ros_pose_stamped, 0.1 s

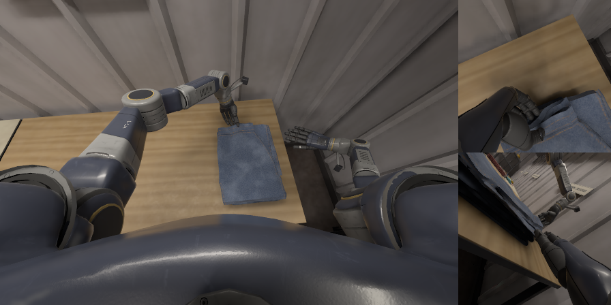R 454 -357 861, 37 37 -85, 20 86 46, 29, tips 56 104 74, 27 143 97, 4 153 102, -18 145 98, -40 123 86. L 538 -41 926, -64 -37 -68, -70 -8 71, 23, tips 15 -28 124, 21 -66 125, 4 -66 125, -12 -66 122, -28 -68 109. Base. Head 0 66. Camera 94 -2 1565, 41 0 -91, 0 -100 0
right_pose: {position: {x: 0.4538, y: -0.3568, z: 0.8612}, orientation: {x: 0.142, y: 0.952, z: 0.219, w: 0.162}}
right_gripper: {position: 0.0294}
right_thumb: {thumb_x: 0.0555, thumb_y: 0.1039, thumb_z: 0.0743}
right_index: {index_x: 0.0267, index_y: 0.1434, index_z: 0.0969}
right_middle: {middle_x: 0.0045, middle_y: 0.1533, middle_z: 0.1018}
right_ring: {ring_x: -0.0177, ring_y: 0.1452, ring_z: 0.0976}
right_little: {little_x: -0.0398, little_y: 0.1227, little_z: 0.0856}
left_pose: {position: {x: 0.5378, y: -0.0407, z: 0.9256}, orientation: {x: 0.719, y: -0.567, z: -0.150, w: 0.373}}
left_gripper: {position: 0.0227}
left_thumb: {thumb_x: 0.0151, thumb_y: -0.0281, thumb_z: 0.1244}
left_index: {index_x: 0.0210, index_y: -0.0658, index_z: 0.1253}
left_middle: {middle_x: 0.0041, middle_y: -0.0656, middle_z: 0.1251}
left_ring: {ring_x: -0.0122, ring_y: -0.0661, ring_z: 0.1216}
left_little: {little_x: -0.0277, little_y: -0.0679, little_z: 0.1091}
base: {forward: 0.0000, left: 0.0000, turn_left: 0.000}
head: {pan: 0.001, tilt: 1.150}

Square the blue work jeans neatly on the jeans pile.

right_pose: {position: {x: 0.4537, y: -0.3567, z: 0.8613}, orientation: {x: 0.142, y: 0.952, z: 0.219, w: 0.162}}
right_gripper: {position: 0.0293}
right_thumb: {thumb_x: 0.0560, thumb_y: 0.1044, thumb_z: 0.0747}
right_index: {index_x: 0.0267, index_y: 0.1432, index_z: 0.0970}
right_middle: {middle_x: 0.0045, middle_y: 0.1529, middle_z: 0.1022}
right_ring: {ring_x: -0.0170, ring_y: 0.1450, ring_z: 0.0975}
right_little: {little_x: -0.0395, little_y: 0.1224, little_z: 0.0849}
left_pose: {position: {x: 0.5454, y: -0.0400, z: 0.9255}, orientation: {x: 0.720, y: -0.571, z: -0.144, w: 0.367}}
left_gripper: {position: 0.0229}
left_thumb: {thumb_x: 0.0150, thumb_y: -0.0282, thumb_z: 0.1244}
left_index: {index_x: 0.0210, index_y: -0.0662, index_z: 0.1259}
left_middle: {middle_x: 0.0039, middle_y: -0.0665, middle_z: 0.1255}
left_ring: {ring_x: -0.0120, ring_y: -0.0661, ring_z: 0.1211}
base: {forward: -0.0001, left: 0.0000, turn_left: 0.000}
